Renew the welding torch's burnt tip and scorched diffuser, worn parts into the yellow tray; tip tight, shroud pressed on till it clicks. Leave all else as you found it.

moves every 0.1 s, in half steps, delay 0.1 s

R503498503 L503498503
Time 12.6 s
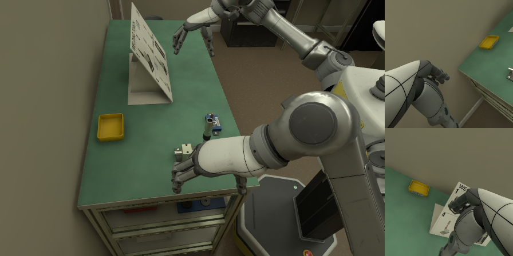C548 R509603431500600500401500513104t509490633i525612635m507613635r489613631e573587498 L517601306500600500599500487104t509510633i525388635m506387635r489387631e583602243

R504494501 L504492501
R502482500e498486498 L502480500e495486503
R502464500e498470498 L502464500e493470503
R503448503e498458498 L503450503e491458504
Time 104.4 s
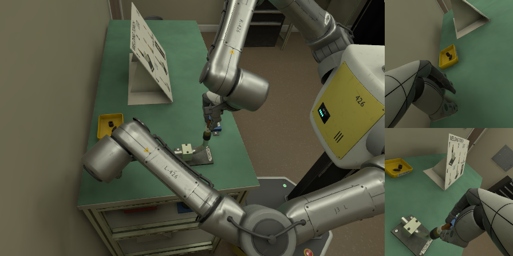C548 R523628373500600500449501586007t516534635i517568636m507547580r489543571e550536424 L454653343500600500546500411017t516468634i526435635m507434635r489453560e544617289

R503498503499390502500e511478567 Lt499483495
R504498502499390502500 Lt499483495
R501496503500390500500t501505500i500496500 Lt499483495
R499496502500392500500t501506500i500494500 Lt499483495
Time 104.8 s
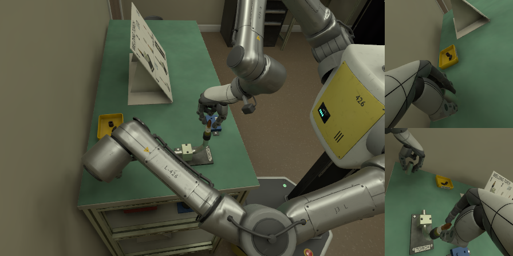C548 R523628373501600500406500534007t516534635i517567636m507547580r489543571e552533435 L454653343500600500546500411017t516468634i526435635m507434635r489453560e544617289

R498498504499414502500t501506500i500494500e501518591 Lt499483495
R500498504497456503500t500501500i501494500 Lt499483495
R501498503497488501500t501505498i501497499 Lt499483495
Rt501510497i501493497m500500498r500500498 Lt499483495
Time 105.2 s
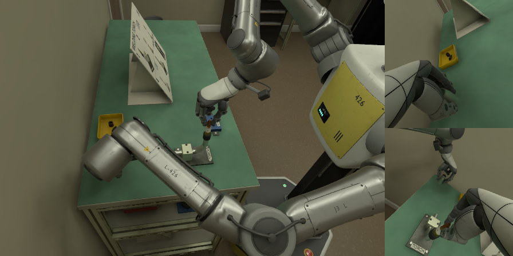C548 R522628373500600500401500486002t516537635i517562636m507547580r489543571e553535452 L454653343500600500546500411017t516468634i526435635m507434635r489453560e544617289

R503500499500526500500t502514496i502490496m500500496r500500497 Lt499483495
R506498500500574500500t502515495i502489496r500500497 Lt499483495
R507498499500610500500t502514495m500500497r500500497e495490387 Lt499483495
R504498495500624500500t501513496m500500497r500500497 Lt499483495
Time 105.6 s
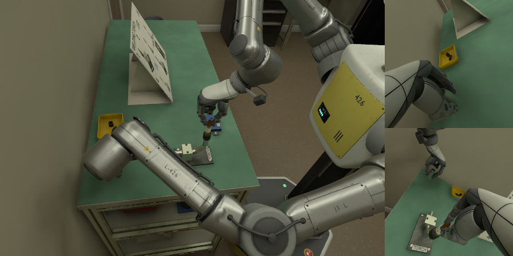C548 R522628373500600499402500519000t517539634i518562636m507547576r489544568e552534446 L454653344500600500546500411017t516468634i526435635m507434635r489453560e544617289

R503498497502624501500t501512496m500500497r500500497 Lt499483495
R501498498502624501500t501512496m500500497r500501497e484530409 Lt499483495
R501498498500624500500t501512496m500500497r500501497 Lt499483495
R501498498500624500500 Lt499483495
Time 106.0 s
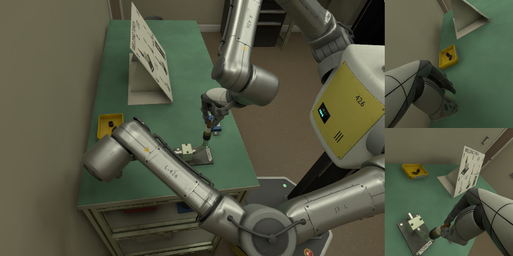C548 R523628373500600499464500593000t517538634i518562636m507547572r489544564e550537422 L454653343500600500546500411017t516468634i526435635m507434635r489453560e544617289

R498498499501624498500t501513496m500500497r500501497e473552467 Lt499483495
R498498499501624498500 Lt499483495
R497498501500624500500t501512496m500501497r500501498 Lt499483495
R497498503500624500500e473544528 Lt499483495
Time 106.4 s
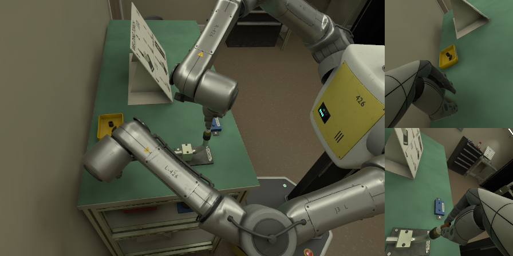C548 R523628372500600500540500592000t517539634i518563636m507547569r489545561e546545418 L454653343500600500546500411017t516468634i526435635m507434635r489453560e544617289

R498498504500624500500 Lt499483495
R502498505498624499500e484520565 Lt499483495
R504496506498600499500t501505499i501494498 Lt499483495
R504496506498554499500t500501500i500501500 Lt499483495
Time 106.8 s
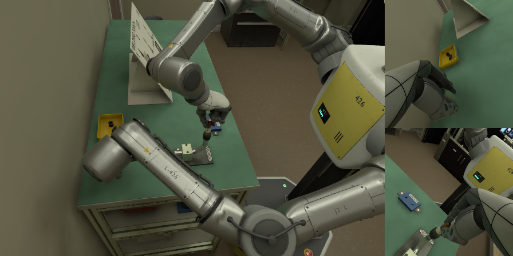C548 R523628372500600501597500522001t517538634i518562636m507548568r489546560e541550430 L454653343500600500546500411017t516468634i526435635m507434635r489453560e544617288

R502496505498518499500t500501500 Lt499483495
R503498503t500501499i500501500 Lt499483495
Rt500500499i500501500 Lt499483495
Ri500502500 Lt499483495
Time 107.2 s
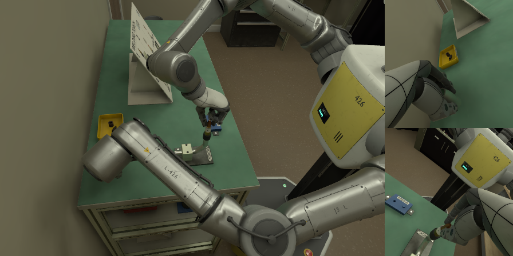C548 R523628373500600500599500515003t516536634i518564636m507548568r489546560e541550432 L454653343500600500546500411017t516468634i526435635m507434635r489453560e544617288

Rt499498500i499504500 Lt499483495
Lt499483495
Rt500498500 Lt499483495
R502498501500478500500t500499500m500499503r500499503 Lt499483495
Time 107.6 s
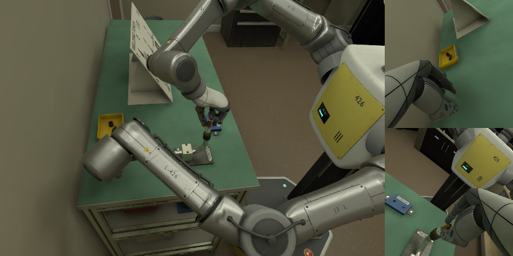C548 R523628373500600500599500515007t516535634i517567636m507548568r489546560e541550432 L454653343500600500546500411017t516468634i526435635m507434635r489453560e544617288

R500498500499436502500m500500505r500499506 Lt499483495
R501498498499404502500m500497506r500499506 Lt499483495
R503498499502392501500m500500507r500499506e512490436 Lt499483495
R504498500504390502500m500500505r500499505 Lt499483495
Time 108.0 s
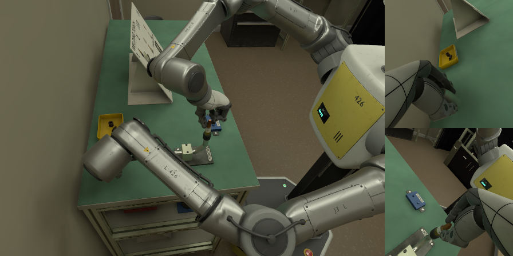C548 R522628373500600499575501567007t516534634i517568636m507546575r489544567e542549423 L454653343500600500546500411017t516468634i526435635m507434635r489453560e544617288

R504496500502390501500m500501504 Lt499483495
R504498502502390501500e522468479 Lt499483495
R503498503501390503500m500500502r500500501 Lt499483495
R503496503501392503500 Lt499483495
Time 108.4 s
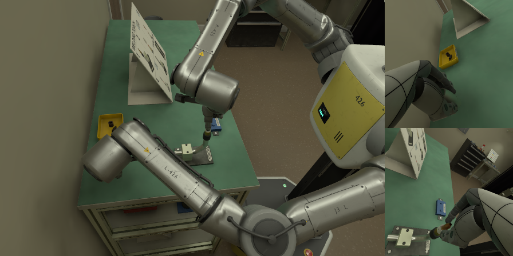C548 R522629373500600499506501600007t516534634i517568636m507547579r489544571e547542419 L454653343500600500546500411017t516468634i526435635m507434635r489453560e544617289

R503496503501390503500e520464524 Lt499483495
R503496503502390501500 Lt499483495
R504496502500390500500 Lt499483495
R503498503499392502500e509478571 Lt499483495
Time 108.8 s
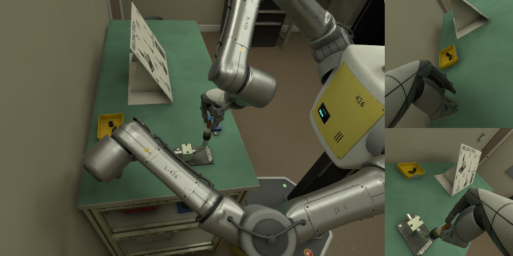C548 R522628373501600500433500574007t516534634i517568636m507547580r489544571e551535427 L454653343500600500546500411017t516468634i526435635m507434635r489453560e544617289

R503498503499392502500 Lt499483495
R502496501499392502500t501504500i500496500 Lt499483495
R499496502498390499500t501505500i500494500e501514611 Lt499483495
R498498504497414501500t501505500i501494500 Lt499483495
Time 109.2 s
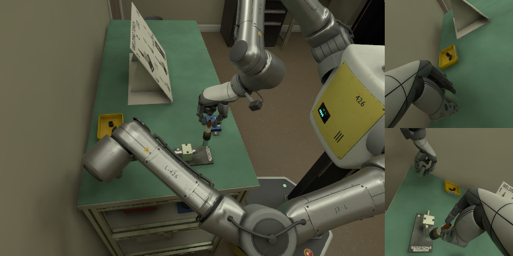C548 R522628373501600501400501506003t516537634i517564636m507547580r489544571e552534446 L454653343500600500546500411017t516468634i526435635m507434635r489453560e544617289

R500498504497456501500t500500499i501494500 Lt499483495
Ri501494500 Lt499483495
R503498499500498500500t500505499i500496498 Lt499483495
R504498500500526500500t501510498i501492496m500500498r500500498 Lt499483495
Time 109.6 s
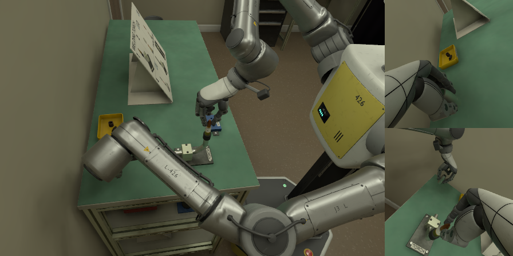C548 R522628373500600500401500486002t516536634i517561637m507547580r489544571e552535453 L454653343500600500546500411017t516468634i526435635m507434635r489453560e544617289

R508498501500574500500t502515496i502489495m500500496r500500497 Lt499483495
R507498499500610500500t501513496r500500497e495490387 Lt499483495
R506498496502622501500t501512497i502488496m500500497r500500497 Lt499483495
R504498495502624501500t501511497m500500497r500500497 Lt499483495
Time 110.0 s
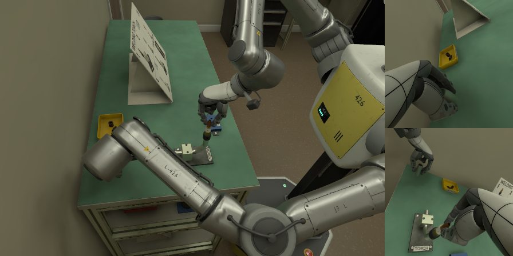C548 R523628373501600499414501550000t517538634i518561636m507547576r489544568e552533435 L454653343500600500546500411017t516468634i526435635m507434635r489453560e544617289

R502498496502626501500t501511497m500500497r500500497 Lt499483495
R499498497502626501500t501511497m500500497r500501497e481540427 Lt499483495
R499498497500624500500t501511496m500500497r500501497 Lt499483495
R499498497500624500500t501512496m500500497r500501497 Lt499483495
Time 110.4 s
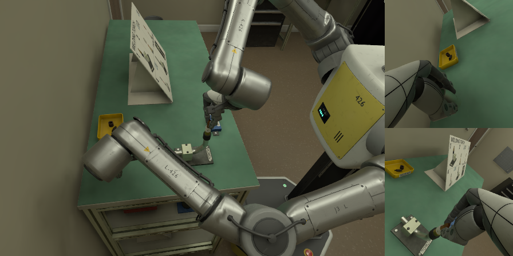C548 R523628373500600500485500599000t516538634i517562636m507547572r489545564e548540420 L454653343500600500546500411017t516468634i526435635m507434635r489453560e544617289

R496500498500624500500t501511496m500500497r500501497e471552486 Lt499483495
R496498500500624500500t501511497m500501498 Lt499483495
R497498503500624500500t500510497m500501498r500501499 Lt499483495
R498498504498624499500t500509497m500501499r500501499e476534546 Lt499483495
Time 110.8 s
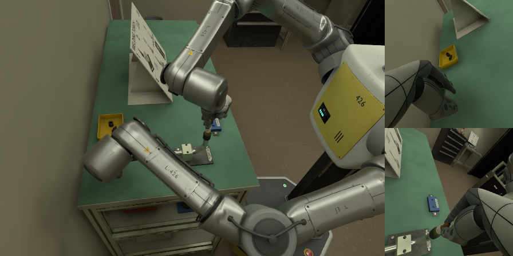C548 R523628372499600500568500574000t517539634i517562636m507548569r489546561e543549421 L454653343500600500546500411017t516468634i526435635m507434635r489453560e544617289

R500498506498624499500t500510497m500501499 Lt499483495
R501498507498600499500t500505499i501493498 Lt499483495
R501498507498554499500t500501500i500501500m500499501r500499501 Lt499483495
R502498505498518499500t500500499m500499501 Lt499483495
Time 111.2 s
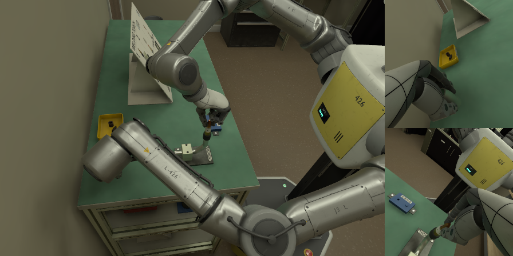C548 R523628372500600500599500516002t516538635i517563636m507549568r489546560e541551432 L454653343500600500546500411017t516468634i526435635m507434635r489453560e544617288

Ri500501500 Lt499483495
Rt500500499i500501500 Lt499483495
Rt500499500i500501500 Lt499483495
Rt499496500i499504499 Lt499483495
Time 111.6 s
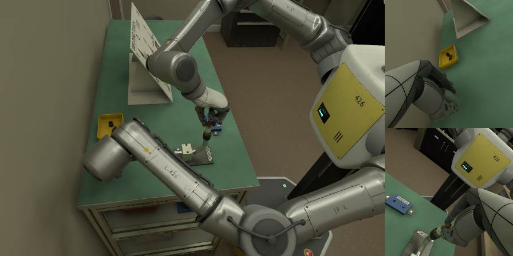C548 R523628373500600500599500514003t516537634i517564636m507548569r489545561e541551433 L454653343500600500546500411017t516468634i526435635m507434635r489453560e544617288

R504498502i499504500 Lt499483495
Rt500498500m500500502r500499502 Lt499483495
R502498501500476500500i500501500m500500504r500499506e500502474 Lt499483495
R500498500500436500500t500501500m500499504r500499506 Lt499483495
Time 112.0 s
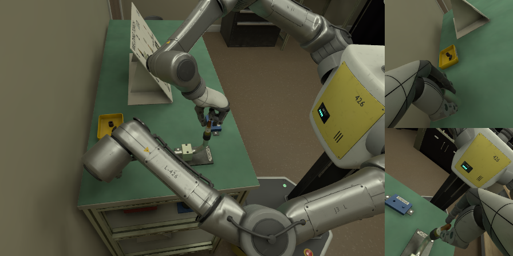C548 R523628373500600499598500520009t516533634i517568636m507548571r489544564e541551432 L454653343500600500546500411017t516468634i526435635m507434635r489453560e544617288

R501498498502404501500i500499499m500497505r500499506 Lt499483495
R503500499502392501500m500498505r500499504 Lt499483495
R504498502502390501500i500499500r500500503e516482451 Lt499483495
R506498502501390503500m499500502r500500502 Lt499483495
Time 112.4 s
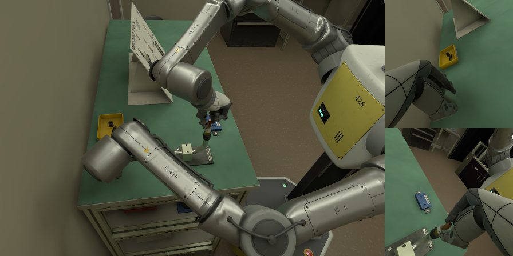C548 R522628373500600499560500580006t516534634i517568635m507545577r489543570e543549421 L454653343500600500546500411017t516468634i526435635m507434635r489453560e544617288

R506496502501390503500m499501502 Lt499483495
R504498502502392501500e523464492 Lt499483495
R501498503502392501500m500501502 Lt499483495
R503498503502390501500m500501502 Lt499483495
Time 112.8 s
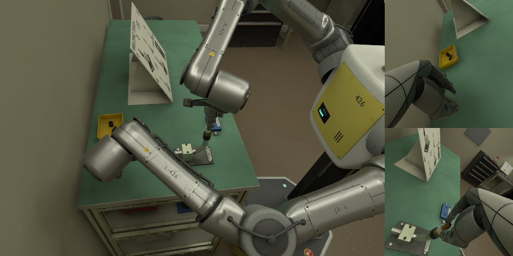C548 R522629373501600500486501599006t516534634i517567636m507546579r489543571e548541420 L454653343500600500546500411017t516468634i526435635m507434635r489453560e544617289

R503496503499390502500 Lt499483495
R503496503499390502500e513470556 Lt499483495
R503496503499390502500 Lt499483495
R505498504499390502500 Lt499483495
